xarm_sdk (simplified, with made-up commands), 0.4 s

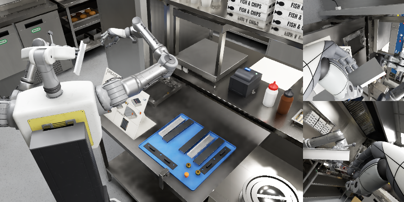R 670 -246 1303, 12 68 -72, 12 71 69, 14, tips 16 36 135, 26 66 135, 7 66 135, -11 44 71. L 633 -88 1301, -49 -86 12, -41 35 84, 37, tips 14 -24 134, 25 -76 135, 7 -77 135, -11 -47 60. Base. Camera -872 -223 2113, 75 -14 -65, -22 -97 -5
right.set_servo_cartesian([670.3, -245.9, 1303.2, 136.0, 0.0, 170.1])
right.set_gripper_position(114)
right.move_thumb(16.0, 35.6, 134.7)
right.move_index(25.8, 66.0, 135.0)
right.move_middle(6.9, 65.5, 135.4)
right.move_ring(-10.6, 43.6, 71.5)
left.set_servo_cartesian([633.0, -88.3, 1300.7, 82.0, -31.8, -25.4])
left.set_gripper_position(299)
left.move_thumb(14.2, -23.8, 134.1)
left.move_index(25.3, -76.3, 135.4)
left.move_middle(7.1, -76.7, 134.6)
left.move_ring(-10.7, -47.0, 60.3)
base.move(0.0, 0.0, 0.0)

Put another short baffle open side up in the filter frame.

right.set_servo_cartesian([659.8, -191.8, 1369.3, 131.2, -0.2, 178.7])
right.set_gripper_position(116)
right.move_thumb(16.1, 35.6, 134.7)
right.move_middle(6.9, 65.6, 135.4)
right.move_ring(-10.6, 43.6, 71.6)
left.set_servo_cartesian([654.6, -103.3, 1309.2, 67.5, -20.9, -13.6])
left.set_gripper_position(179)
left.move_thumb(14.2, -47.0, 128.7)
left.move_index(24.6, -65.6, 132.6)
left.move_middle(6.6, -65.1, 130.1)
left.move_ring(-10.6, -46.4, 60.4)
base.move(0.1, 0.1, 0.0)
